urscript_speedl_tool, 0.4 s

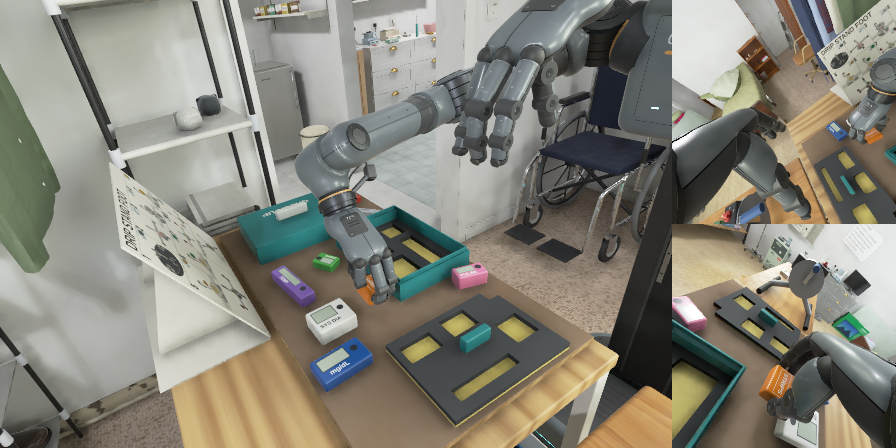R 7 430 523, -1 100 0, 46 1 -89, 43, tips 16 15 123, 26 75 125, 6 74 124, -13 40 60. L 165 143 399, 0 100 0, 86 0 51, 96, tips 17 13 122, 29 -106 123, 6 -107 125, -18 -107 121. Camera 1330, -6 50 86, 99 13 0

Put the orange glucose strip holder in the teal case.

speedl(in_tool([0.131, -0.142, -0.049, 0.26, 0.00, -0.04]), a=5) # right
rq_move(180) # right
set_thumb([0.000, 0.000, 0.000]) # right
set_index([0.000, 0.000, 0.000]) # right
set_middle([0.000, 0.000, 0.000]) # right
set_ring([0.000, 0.003, -0.008]) # right
speedl(in_tool([0.000, 0.000, 0.000, 0.00, 0.00, 0.00]), a=5) # left
rq_move(0) # left
set_thumb([0.000, 0.000, 0.000]) # left
set_index([0.000, 0.000, 0.000]) # left
set_middle([0.000, 0.000, 0.000]) # left
set_ring([0.000, 0.000, 0.000]) # left
